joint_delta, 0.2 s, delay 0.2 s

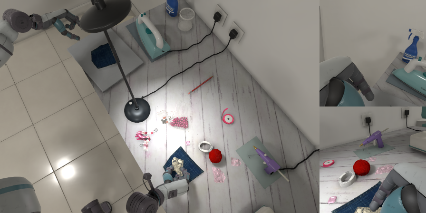R joints 44 18 -49 132 -20 -94 103, 583 39 28, 42 46 -78, 74 -67 0, 12, tips 21 35 153, 23 81 155, 9 55 92. L joints -21 62 60 91 94 -45 27, 526 824 154, 45 -45 -77, -71 -70 -1, 25, tips 21 -27 153, 22 -89 155, 9 -55 93. Torso joints 380. Camera 469 33 986, 20 29 -94, 84 -54 2

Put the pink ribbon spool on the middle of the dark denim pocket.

R535481511520521449475506t500497500i499503500m500500501 L500500500500500500500501t500499500i500500500m500500501
